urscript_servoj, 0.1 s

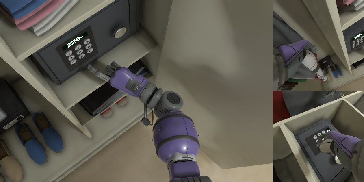R joints 33 7 31 49 113 -56 -150, 559 -305 777, 86 2 -50, 43 50 75, 0, tips 33 78 95, 29 110 121, 5 40 64, -10 37 59. L joints 92 19 -68 101 40 -97 68, 535 -9 1061, 0 0 -100, -100 0 0, 96, tips 15 12 123, 21 -106 124, 4 -106 125, -13 -107 122. Torso joints 481. Camera 246 -176 1620, 23 -18 -96, -60 -80 0
servoj([0.5698, 0.1273, 0.5381, 0.8481, 1.9704, -0.9838, -2.6158]) # right
rq_move(255) # right
set_thumb([0.033, 0.078, 0.095]) # right
set_index([0.029, 0.110, 0.121]) # right
set_middle([0.005, 0.040, 0.064]) # right
set_ring([-0.010, 0.037, 0.059]) # right
servoj([1.6050, 0.3260, -1.1797, 1.7623, 0.6966, -1.6990, 1.1899]) # left
rq_move(0) # left
set_thumb([0.015, 0.012, 0.123]) # left
set_index([0.021, -0.106, 0.124]) # left
set_middle([0.004, -0.106, 0.125]) # left
set_ring([-0.013, -0.107, 0.122]) # left
set_torso([0.481])

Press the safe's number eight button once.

servoj([0.3969, 0.1014, 0.5182, 1.0738, 2.0051, -0.9618, -2.5429]) # right
servoj([1.6023, 0.3261, -1.1811, 1.7608, 0.6956, -1.6968, 1.1899]) # left
